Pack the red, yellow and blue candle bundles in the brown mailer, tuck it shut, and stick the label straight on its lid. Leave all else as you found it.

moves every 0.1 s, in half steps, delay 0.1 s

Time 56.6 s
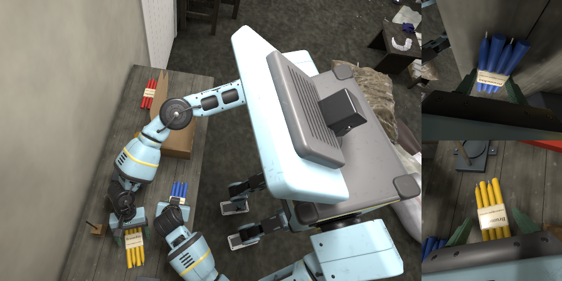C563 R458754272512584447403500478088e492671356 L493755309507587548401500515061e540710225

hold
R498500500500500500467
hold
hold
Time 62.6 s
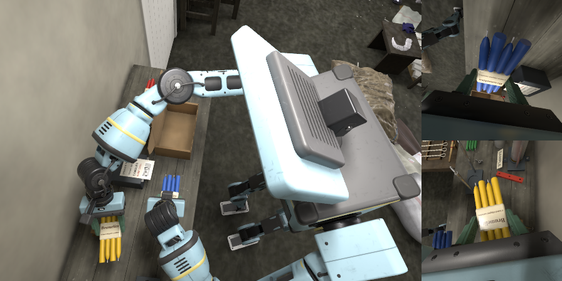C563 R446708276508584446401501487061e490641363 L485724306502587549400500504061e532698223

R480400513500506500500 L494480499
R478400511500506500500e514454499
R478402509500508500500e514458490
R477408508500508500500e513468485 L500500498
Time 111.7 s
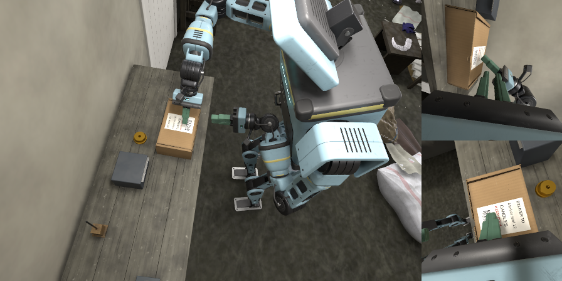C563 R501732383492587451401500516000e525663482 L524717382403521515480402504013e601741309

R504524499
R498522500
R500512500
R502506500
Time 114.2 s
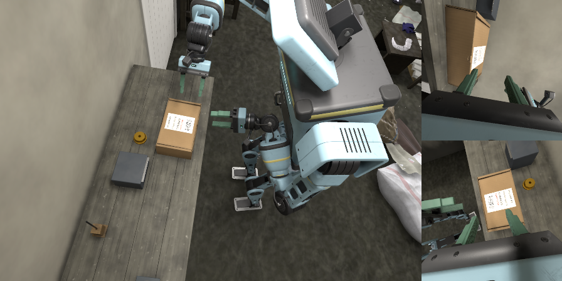C563 R503704400492587451401500516060e537650499 L524717382403521515480402504060e601741309

hold
hold
hold
hold
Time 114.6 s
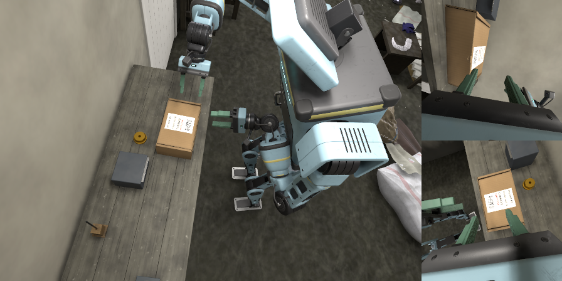C563 R503704400492587451401500516060e537650499 L524717382403521515480402504060e601741309

done
